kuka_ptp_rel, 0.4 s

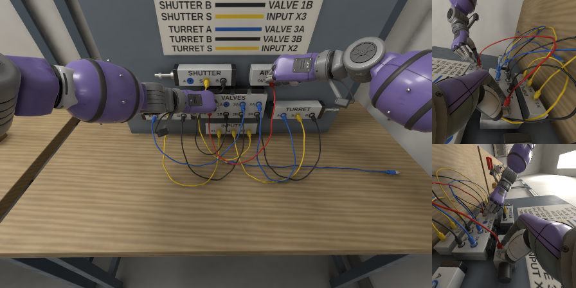R joints 98 46 -68 75 115 -37 -97, 698 -168 256, 76 15 -63, -2 98 20, 4, tips 18 34 124, 16 60 125, 7 45 62, -10 43 56. L joints 121 22 -130 68 48 14 7, 702 24 150, 71 -15 -69, 1 98 -20, 6, tips 16 -32 124, 15 -62 125, 6 -44 71, -10 -41 63. Torso joints 441. Base. Head 0 45. Camera 165 0 527, 71 0 -70, 0 -100 0

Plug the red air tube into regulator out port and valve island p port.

R: PTP_REL {A1 7.90, A2 10.81, A3 -11.17, A4 19.29, A5 -17.86, A6 9.12, A7 28.62}
R: GRIP(8.7)
R: SET_thumb({thumb_x -1.6, thumb_y -3.4, thumb_z 0.0})
R: SET_index({index_x -0.1, index_y 2.4, index_z -0.8})
R: SET_middle({middle_x 0.0, middle_y -0.5, middle_z 4.6})
R: SET_ring({ring_x 0.0, ring_y -1.5, ring_z 4.6})
L: PTP_REL {A1 1.28, A2 3.71, A3 2.48, A4 6.43, A5 -0.10, A6 -3.65, A7 -2.24}
L: GRIP(9.8)
L: SET_index({index_x 0.4, index_y 0.8, index_z -0.2})
L: SET_middle({middle_x 0.2, middle_y -0.1, middle_z 1.0})
L: SET_ring({ring_x 0.0, ring_y 0.1, ring_z 3.2})
